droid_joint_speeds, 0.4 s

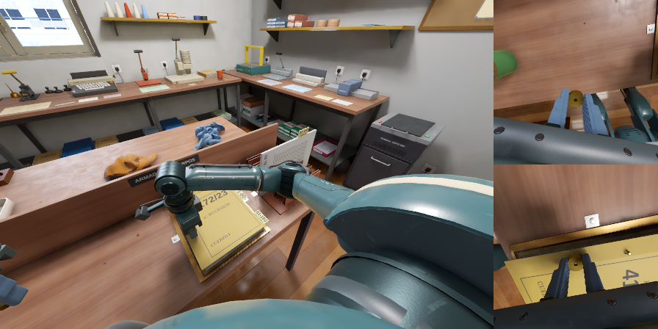R joints 58 24 -67 103 63 -104 157, 417 -71 49, 0 0 -100, 100 5 -1, 21. L joints 116 55 -108 123 -76 86 43, 372 209 197, 0 1 -100, -37 -93 -1, 22. Torso joints 438. Base. Head -35 38. Camera 100 -49 511, 65 -45 -62, -57 -82 0

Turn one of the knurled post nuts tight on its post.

[0.06, 0.01, 0.07, 0.07, 0.09, -0.10, 0.04, 0.63, -0.15, -0.36, -0.02, -0.18, -0.14, -0.21, 0.60, 1.00, 0.000, 0.000, 0.000, 0.000, 0.00, 0.00]
